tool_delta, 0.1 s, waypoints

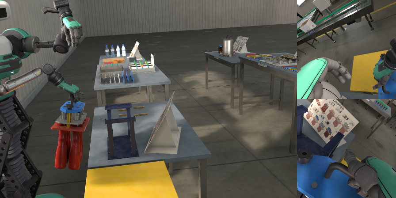R -407 430 1449, -9 99 10, 98 6 21, 0, tips 54 100 78, 22 43 70, 5 44 59, -12 42 57, -25 39 69. L -395 138 1546, 0 100 0, -63 -1 77, 46, tips 15 -16 124, 24 -77 125, 6 -78 125, -10 -40 66, -22 -40 59. Base. Camera 799, -2 28 96, 100 5 0

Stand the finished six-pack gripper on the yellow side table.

R510500481498498500500t499500500i500503493m500504496r500503498l498500496 L499510497501500500501t501500500i499500500m500499500r500500499l500500500 B511478501
